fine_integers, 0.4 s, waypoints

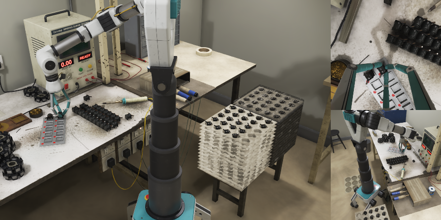R 545 -170 797, -5 -11 -99, -75 66 -3, 14, tips 0 -20 198, 3 2 198, -15 10 199. Base. Camera -202 1388 1785, 12 -85 -51, -99 -14 0
54547,-17029,79702,12579,-27735,1159,1425,0,-1972,19843,265,179,19818,-1482,960,19898,0,0,0

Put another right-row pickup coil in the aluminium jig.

54406,-17360,79336,12970,-28587,-1,67,0,-1045,19563,-593,-281,19447,-187,-125,19396,-6,12,2
